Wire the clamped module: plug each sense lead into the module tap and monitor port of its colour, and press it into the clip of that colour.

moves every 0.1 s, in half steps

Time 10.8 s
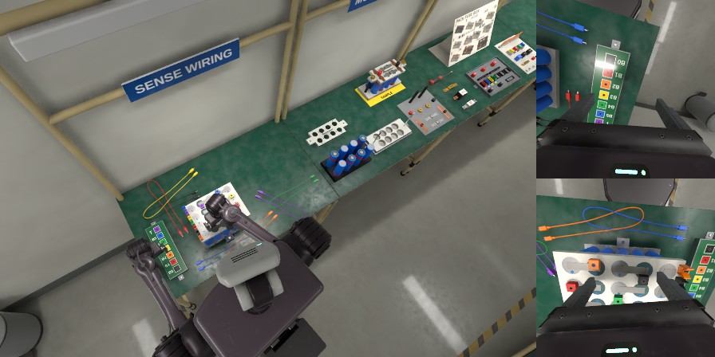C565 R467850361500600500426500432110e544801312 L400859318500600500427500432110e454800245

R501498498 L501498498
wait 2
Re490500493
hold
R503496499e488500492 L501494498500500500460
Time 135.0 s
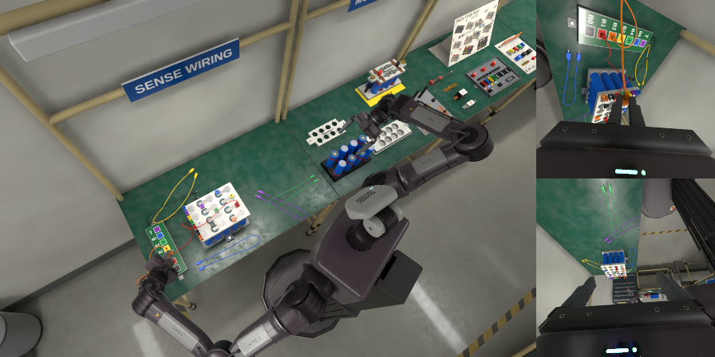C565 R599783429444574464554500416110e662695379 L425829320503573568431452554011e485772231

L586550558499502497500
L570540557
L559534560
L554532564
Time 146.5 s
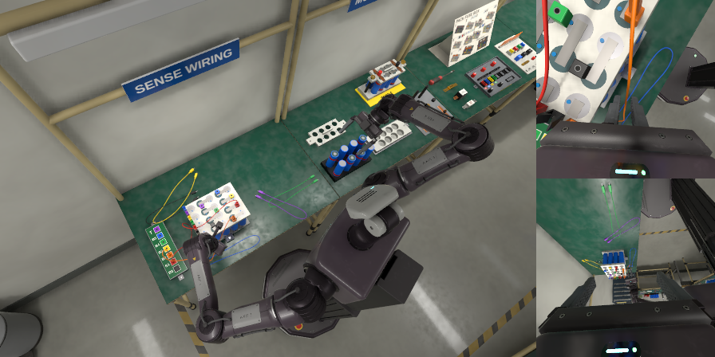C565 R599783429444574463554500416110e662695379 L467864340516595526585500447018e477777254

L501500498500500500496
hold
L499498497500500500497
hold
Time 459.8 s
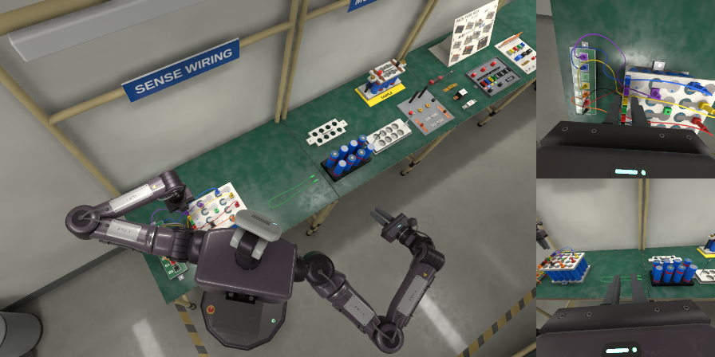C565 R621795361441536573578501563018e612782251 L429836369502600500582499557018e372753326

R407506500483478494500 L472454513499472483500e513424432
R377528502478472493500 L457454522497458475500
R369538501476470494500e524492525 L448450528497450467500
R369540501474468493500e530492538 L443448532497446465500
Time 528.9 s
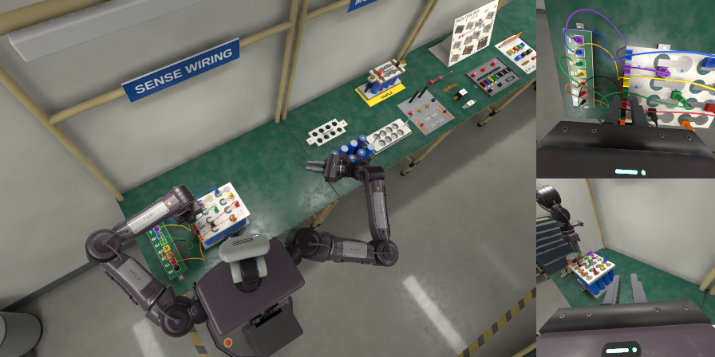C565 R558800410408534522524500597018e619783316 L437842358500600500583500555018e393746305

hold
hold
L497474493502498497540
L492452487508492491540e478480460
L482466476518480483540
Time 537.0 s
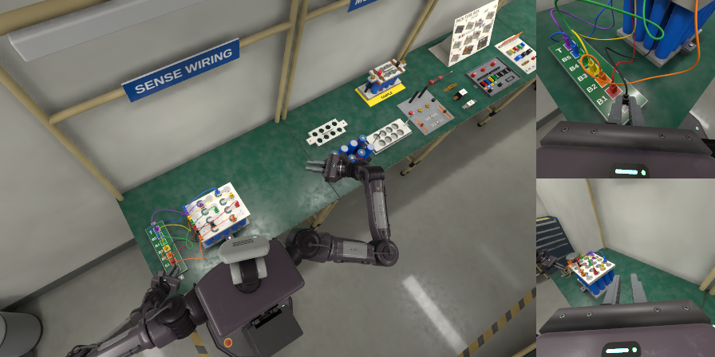C565 R558800410409534522524500597018e619783316 L419881314516569570597500477011e384773225

hold
L499502497
L499512497
L499522497
L498532496
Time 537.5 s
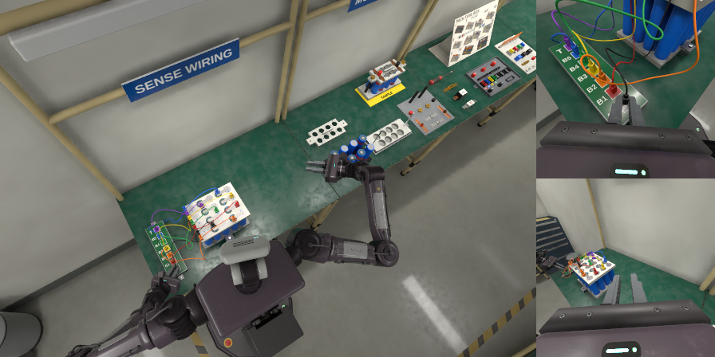C565 R558800409408533522524500597018e619783316 L419881314516568572597501477011e384774225

L499542494
L498538496
hold
hold
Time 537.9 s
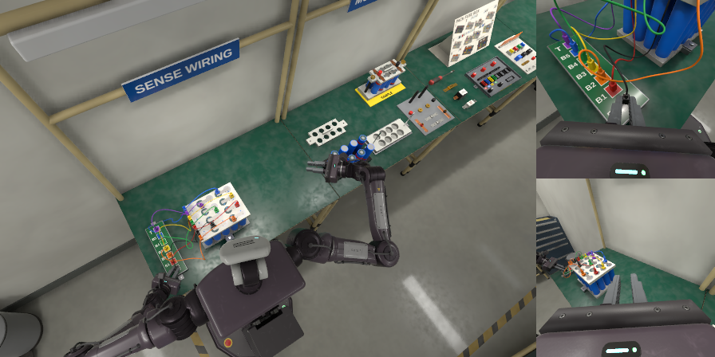C565 R558800409408533522524500597018e619783316 L419883314516567573597501477011e383775227

hold
L499510497
L500498496
L500496496
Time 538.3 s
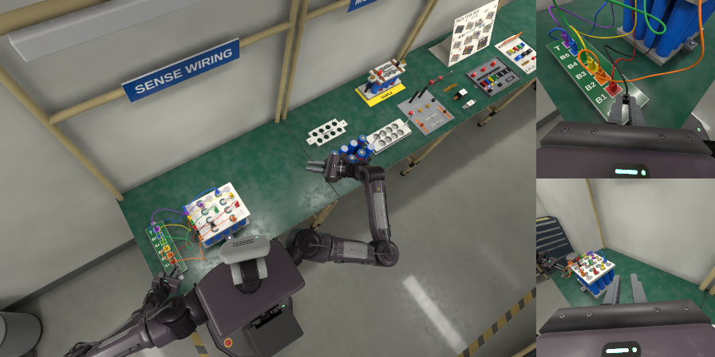C565 R558800410409534523524500597018e619783316 L419883314516569571597500477011e383775226

hold
hold
hold
L499498497
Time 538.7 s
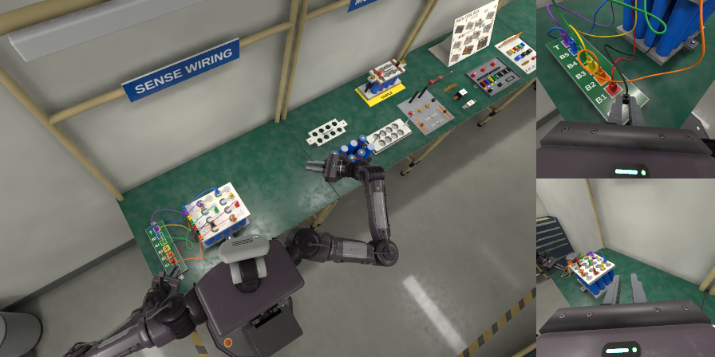C565 R558800410409534522524500597018e619783316 L419883314516569570597500477011e383775226

L499500497500500500510
L500502496500500500507
hold
hold
hold
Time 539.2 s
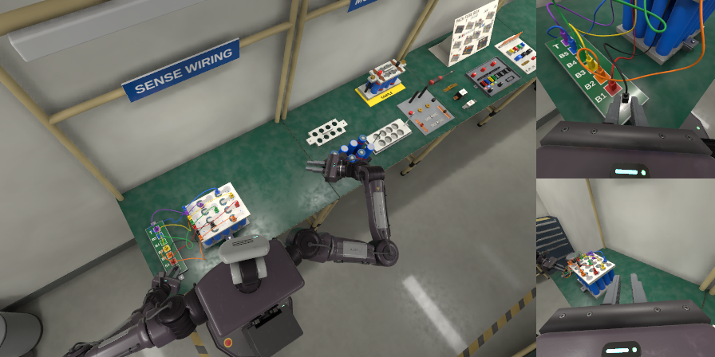C565 R558800410408534522524500597018e619783316 L419883313516569570597500477018e383775226

hold
L498496496
L495482485
L493464470500500500540
L492450457500498500540
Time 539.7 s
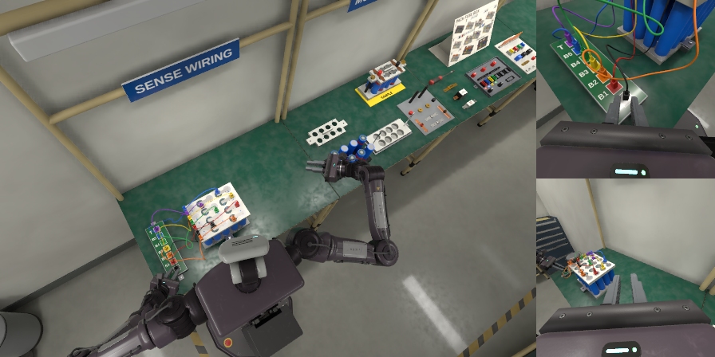C565 R558800410408534522524500597018e619783316 L418879310516570570597500477018e386771221

L490442449500500500540e545434438
L489434447500500500540e556426436
L489430447500500500540
L489430450
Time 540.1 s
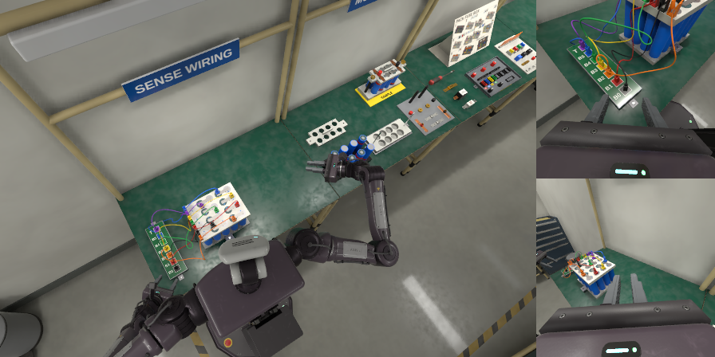C565 R558800410408534522524500597018e619783316 L416865299515570570598501478066e398755207

L490436453
L492448464
L496464473
L497482486
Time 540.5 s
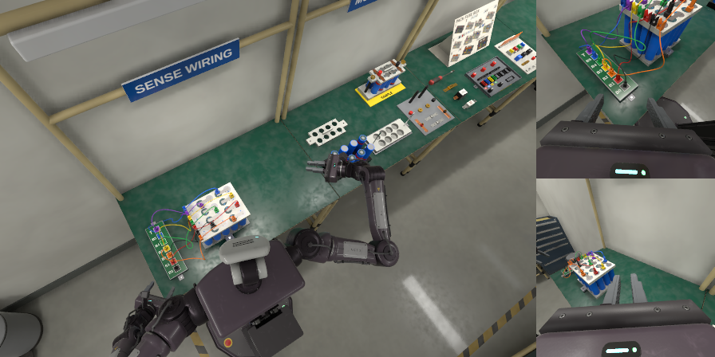C565 R558800410408533522524500597018e619783316 L414854292515570570598501478077e411741201

hold
L498500499
hold
hold
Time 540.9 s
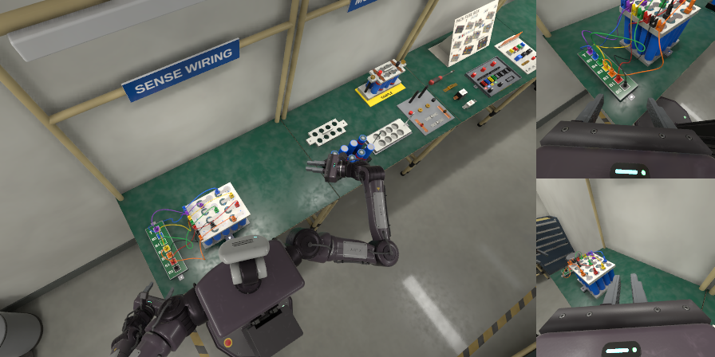C565 R558800410408534522524500597018e619783316 L414853291516570570598500478077e412741201

hold
hold
hold
hold
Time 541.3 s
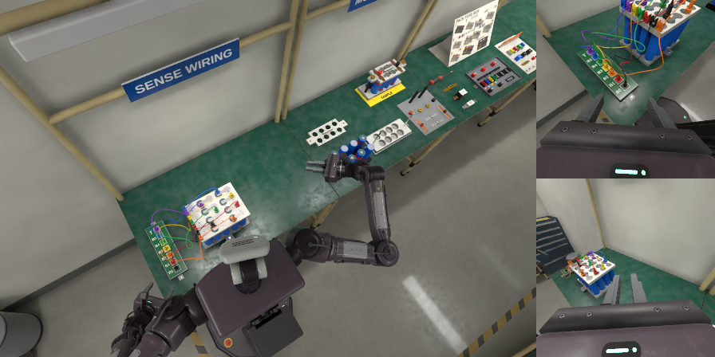C565 R558800410408534522524500597018e619783316 L414853291516570570598500478077e412741201

done
